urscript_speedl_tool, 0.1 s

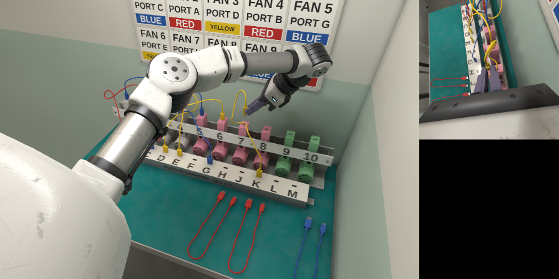R 112 467 681, -59 77 23, 35 0 94, 7. Base. Camera 691, -1 65 76, 100 1 0

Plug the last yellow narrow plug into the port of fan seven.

speedl(in_tool([-0.064, 0.035, 0.071, 0.00, 0.00, 0.00]), a=5)
rq_move(255)
set_base([0.000, 0.000, 0.00])
